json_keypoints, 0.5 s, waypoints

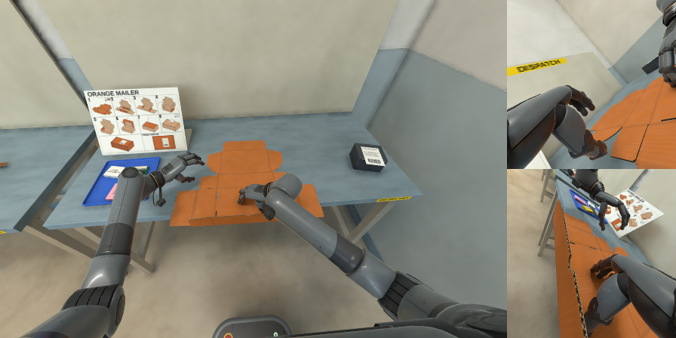R 509 -32 866, 3 2 -100, 64 77 4, 96, tips 17 -13 122, 29 106 123, 6 105 124, -18 107 121. L 665 196 924, 48 -53 -70, -47 52 -71, 63, tips 17 -7 124, 27 -86 125, 6 -86 124, -16 -86 121. Base. Camera 128 -5 1495, 68 -5 -73, -7 -100 0
{"right": {"points": [506.2, -35.0, 986.1, 472.0, -76.5, 864.1, 546.4, 12.5, 868.2], "thumb": [17.3, -13.4, 121.7], "index": [29.0, 105.7, 123.3], "middle": [5.6, 104.6, 124.1], "ring": [-18.0, 106.8, 121.1]}, "left": {"points": [607.9, 259.5, 1007.7, 645.9, 217.7, 894.1, 685.0, 174.9, 953.0], "thumb": [16.8, -7.1, 123.8], "index": [27.2, -86.2, 124.6], "middle": [5.6, -86.2, 124.3], "ring": [-16.1, -86.2, 121.1]}, "base": [0.0, 0.0, 0.000]}

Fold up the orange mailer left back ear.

{"right": {"points": [482.7, -35.3, 971.9, 470.6, -78.2, 846.4, 543.2, 10.4, 862.4], "thumb": [17.3, -12.1, 122.0], "index": [28.6, 105.0, 123.4], "middle": [5.6, 108.6, 124.2]}, "left": {"points": [616.9, 254.7, 986.8, 654.7, 213.7, 872.7, 694.2, 170.6, 931.4], "thumb": [16.3, -6.6, 123.4], "index": [27.3, -86.4, 124.7], "middle": [5.6, -86.3, 124.3], "ring": [-16.3, -86.4, 121.1]}, "base": [-0.3, 0.0, 0.000]}
